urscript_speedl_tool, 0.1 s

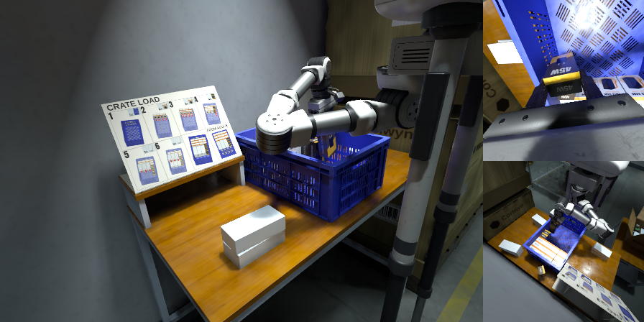R 294 286 953, 18 98 13, -77 22 -60, 57. Base. Camera 1327, -3 39 92, 100 9 0

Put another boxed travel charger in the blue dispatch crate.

speedl(in_tool([-0.007, 0.043, 0.180, 0.00, 0.00, 0.00]), a=5)
rq_move(131)
set_base([0.000, 0.000, 0.00])
